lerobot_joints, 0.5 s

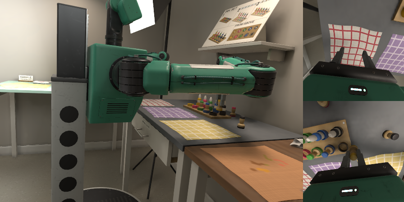R joints 93 28 -81 92 93 -101 70, 610 -101 891, 0 0 -100, -9 -100 0, 21. L joints 101 69 -84 113 100 -103 39, 500 375 920, 0 0 -100, -10 -99 0, 59. Torso joints 449. Base. Camera -150 -858 1040, 42 89 -17, 91 -42 8
{"right_j1.pos": 93.0, "right_j2.pos": 28.1, "right_j3.pos": -80.6, "right_j4.pos": 92.0, "right_j5.pos": 93.0, "right_j6.pos": -100.7, "right_j7.pos": 69.6, "right_grip.pos": 19, "left_j1.pos": 100.6, "left_j2.pos": 68.9, "left_j3.pos": -83.6, "left_j4.pos": 112.7, "left_j5.pos": 100.1, "left_j6.pos": -103.2, "left_j7.pos": 39.2, "left_grip.pos": 54, "t1.pos": 448.7, "forward.pos": 0.0, "left.pos": 0.0, "turn_left.pos": 0.0}

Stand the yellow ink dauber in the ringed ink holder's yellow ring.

{"right_j1.pos": 93.6, "right_j2.pos": 18.8, "right_j3.pos": -81.1, "right_j4.pos": 93.6, "right_j5.pos": 94.3, "right_j6.pos": -99.8, "right_j7.pos": 80.5, "right_grip.pos": 17, "left_j1.pos": 100.5, "left_j2.pos": 68.9, "left_j3.pos": -83.7, "left_j4.pos": 112.7, "left_j5.pos": 100.0, "left_j6.pos": -103.1, "left_j7.pos": 39.2, "left_grip.pos": 54, "t1.pos": 449.4, "forward.pos": 0.0, "left.pos": 0.0, "turn_left.pos": 0.0}
